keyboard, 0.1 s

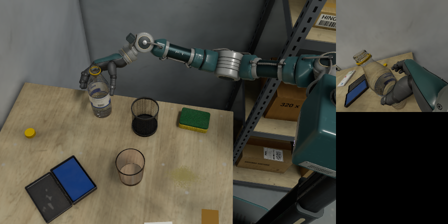R -179 843 666, -23 48 -85, -97 0 26, 88, tips 15 -5 124, 21 97 126, 4 99 125, -12 99 122, -28 99 105. Camera 2059, 6 82 57, 100 -7 0

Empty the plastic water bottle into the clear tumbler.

> a2 f3 s7 x12 thumb 0 5 1 index 0 -3 1 middle 0 -2 1 little 0 -2 1
